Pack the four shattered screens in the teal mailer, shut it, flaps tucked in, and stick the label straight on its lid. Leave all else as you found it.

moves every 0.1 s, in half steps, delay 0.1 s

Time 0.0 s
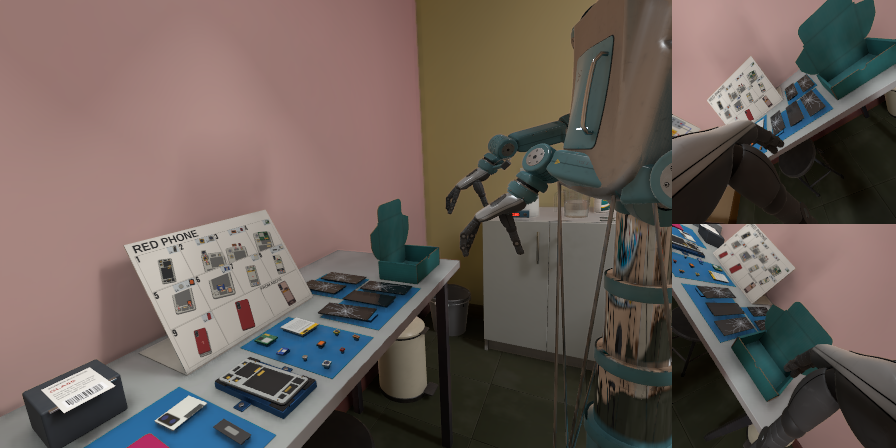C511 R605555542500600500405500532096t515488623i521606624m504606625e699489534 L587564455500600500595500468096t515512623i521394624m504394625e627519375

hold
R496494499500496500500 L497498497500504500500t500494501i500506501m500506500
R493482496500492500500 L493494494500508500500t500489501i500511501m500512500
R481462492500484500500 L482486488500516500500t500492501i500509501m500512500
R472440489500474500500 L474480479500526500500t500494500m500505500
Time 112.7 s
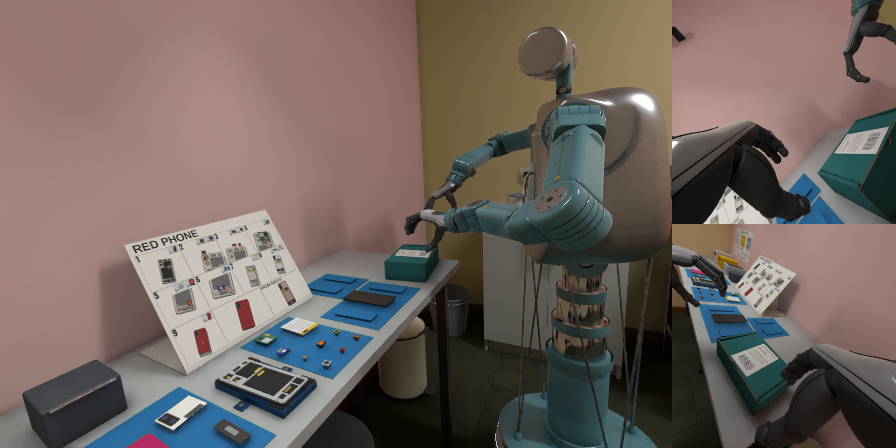C511 R593567576499595469400500504070t515504624i521590625m504589625e675506635 L556567508462579548549561438060t515491625i521416625m504416625e594534397

hold
hold
hold
hold
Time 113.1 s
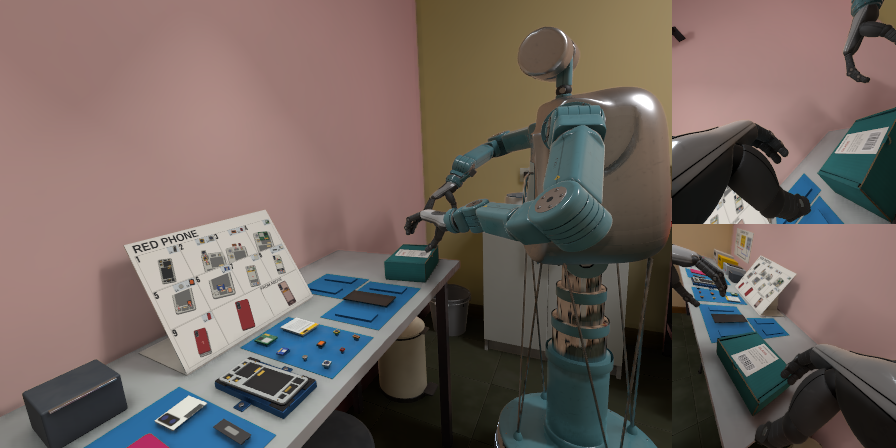C511 R593567576499595469400500504070t515504624i521590625m504589625e675506635 L556567508462579548549561438060t515491625i521416625m504416625e594534397

done
